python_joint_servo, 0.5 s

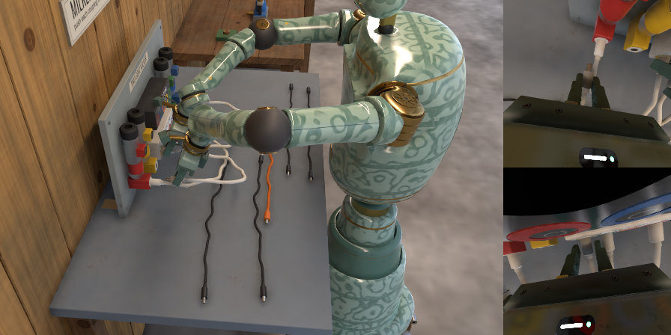R joints 96 -2 -116 55 -117 66 -131, 639 -1 83, 42 -1 -91, -2 -100 0, 27. L joints 109 29 -124 95 -123 60 -123, 581 162 107, 42 -2 -91, -3 -100 1, 17. Torso joints 351. Base. Camera 339 1166 983, 3 -77 -64, -100 -5 1
right.servo_j([1.682, -0.036, -2.026, 0.967, -2.044, 1.157, -2.280])
right.gripper.move(0.027)
left.servo_j([1.905, 0.510, -2.167, 1.659, -2.144, 1.041, -2.143])
left.gripper.move(0.017)
torso.move(0.351)
base.move(0.000, 0.000, 0.000)

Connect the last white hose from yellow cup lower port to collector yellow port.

right.servo_j([1.808, 0.095, -2.033, 1.244, -2.071, 1.204, -2.178])
left.servo_j([1.887, 0.447, -2.152, 1.616, -2.138, 1.054, -2.127])
left.gripper.move(0.000)
